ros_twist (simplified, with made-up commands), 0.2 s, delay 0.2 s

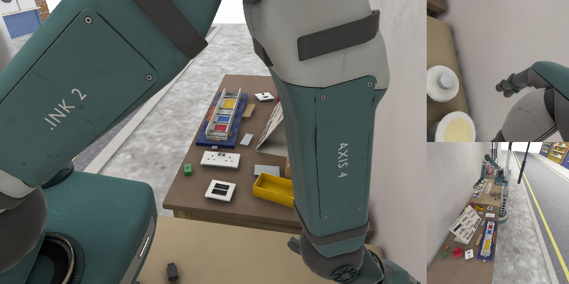R 521 191 176, 19 -17 -97, 77 64 4, 96, tips 15 -12 123, 24 104 125, 7 106 125. Base. Camera 332 -120 688, -24 81 -54, 96 27 -3

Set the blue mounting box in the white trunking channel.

twist: {linear: {x: -0.002, y: 0.086, z: -0.017}, angular: {x: -0.05, y: -0.05, z: 0.22}}
gripper: {position: 0.096}
thumb: {thumb_x: 0.000, thumb_y: 0.000, thumb_z: 0.000}
index: {index_x: 0.000, index_y: 0.000, index_z: 0.000}
middle: {middle_x: 0.000, middle_y: 0.000, middle_z: 0.000}
cmd_vel: {linear: {x: 0.000, y: 0.000}, angular: {z: 0.00}}
